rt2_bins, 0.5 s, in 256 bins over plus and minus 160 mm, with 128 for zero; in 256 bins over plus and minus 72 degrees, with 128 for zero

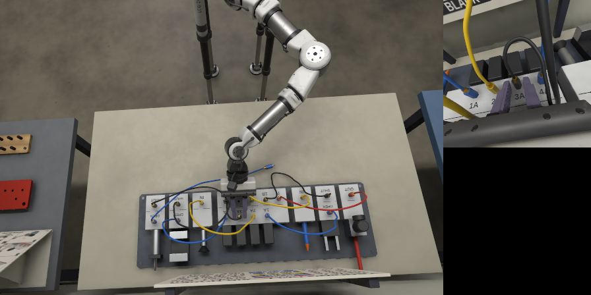R 959 -46 72, 82 0 -57, -1 -100 -1, 24. Base. Camera 1089 -66 1110, -33 -3 -94, 5 100 -4

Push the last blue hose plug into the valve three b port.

0 93 128 152 128 129 128 200 128 128 128
